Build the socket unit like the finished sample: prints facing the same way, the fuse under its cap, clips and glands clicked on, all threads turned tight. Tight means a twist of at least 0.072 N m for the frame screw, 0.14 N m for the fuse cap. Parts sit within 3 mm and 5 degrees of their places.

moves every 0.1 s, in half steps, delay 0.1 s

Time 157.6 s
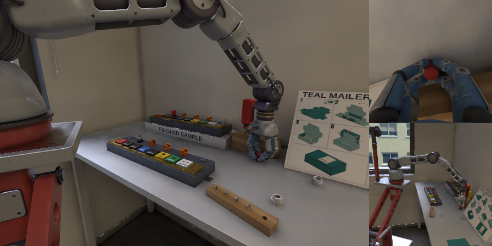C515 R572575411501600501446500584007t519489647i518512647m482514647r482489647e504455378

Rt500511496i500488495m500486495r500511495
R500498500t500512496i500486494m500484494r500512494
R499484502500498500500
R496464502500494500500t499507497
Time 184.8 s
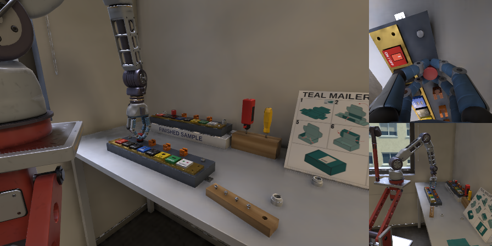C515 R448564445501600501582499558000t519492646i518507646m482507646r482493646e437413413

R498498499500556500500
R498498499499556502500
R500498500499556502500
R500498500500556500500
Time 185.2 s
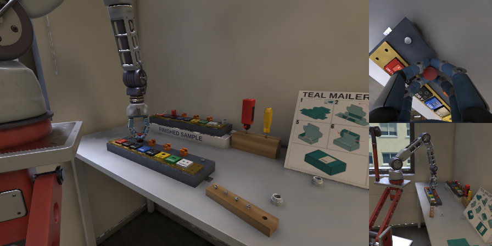C515 R448564445500600501598500521000t519492645i518507646m482507646r482493646e437413413

R498500499500556500500
R498498499500554500500
R498498499500554500500
R498500499502554501500
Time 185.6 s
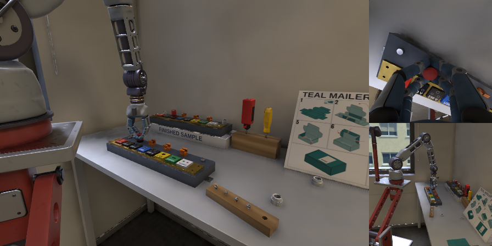C515 R448564445501600501598500481000t520493645i518507646m482507646r482493646e437413413

R500498500502554501500
R500498500500556500500
R499498502500556500500
R499498502500554500500
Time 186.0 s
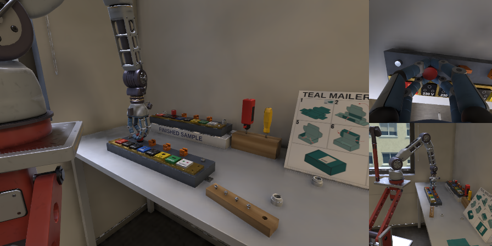C515 R448564444501600501582500443000t520493645i518506646m482507646r482493646e437413413

R499498502500554500500
R499498502500554500500
R499498502502554501500
R499498502502554501500
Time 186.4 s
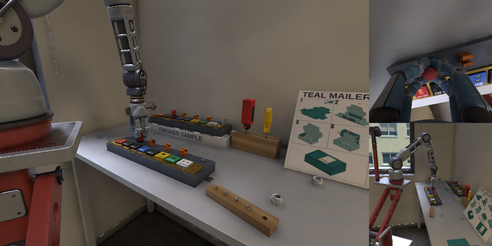C515 R448564444501600501554500416000t520493645i518506646m482507646r482493646e437413413

R499498502500556500500
R499498502500554500500
R499498502500554500500
R502498501500554500500
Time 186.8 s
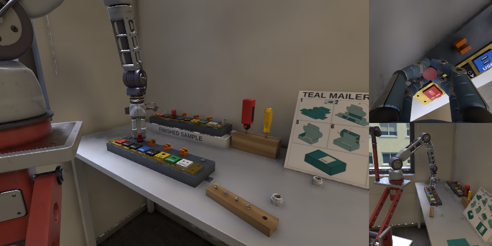C515 R447564444500600501516501401000t520493645i518506646m482507646r482493646e437413413

R502498501500552500500
R501498503502532501500
hold
R502498501501502498500
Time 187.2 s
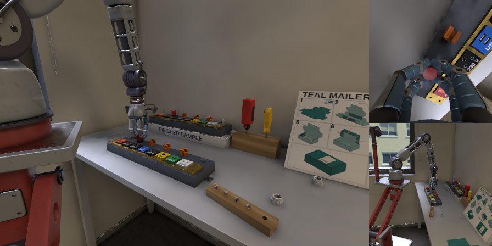C515 R447564444500600501487501401000t520493645i518506646m482507646r482493646e437413413

hold
hold
hold
Rt499506497i500489494m500488494r500512494
Rt499497500i500501498m500501498r500500498
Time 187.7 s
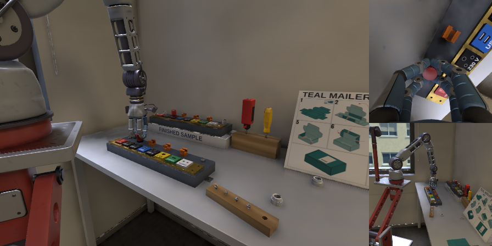C515 R447564444501600501486501401000t520493645i518506646m482507646r482493646e437413413

Rt499491501i500510500m500509500r500491500
Rt499490502i500511501m500510501r500491501
Rt499490501i500511501m500510501r500490501
Rt499496501i500505501m500505501r500494501
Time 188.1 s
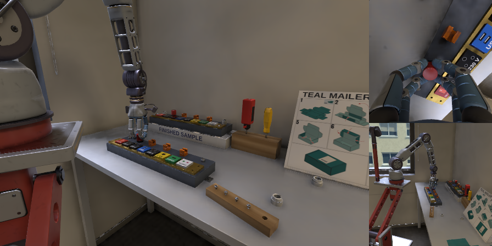C515 R448564445501600501486502401015t519484646i518515646m482515646r482485646e437413413

Rt499500500i500501500m500501500r500499500
R498500499500492500500t500502500i500499500m500499500
R498500499500450500500
R498500499500408500500r500501500
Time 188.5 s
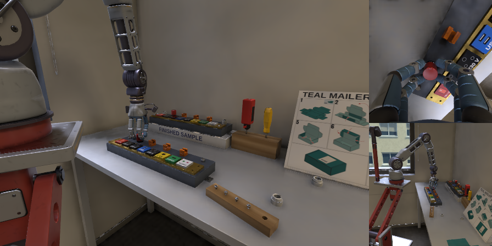C515 R448564444501600502493502400019t518483647i518518647m482518647r482482646e437413413

R500502500500386500500
R500502500498382499500
R500500500498382499500
R500500500500382500500
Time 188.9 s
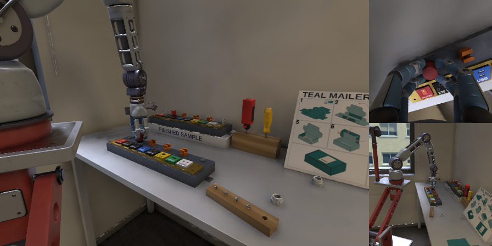C515 R447564444501600501569500427018t518483647i518517646m482517646r482483646e437413413

R500500500500382500500
R500500500500382500500
R500500500500382500500
R501500498500390500500t500502500i500499500m500499500r500501500
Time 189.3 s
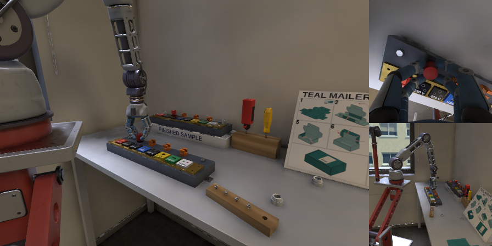C515 R447564444500600501600500506018t518483647i518517646m482517646r482483646e437413413

R500500500500430500500t500505500i500495500m500495500r500505500
R500500500500474500500t500505500
Rt500505500i500495500m500495500r500505500
Rt500505500i500495500m500495500r500505500
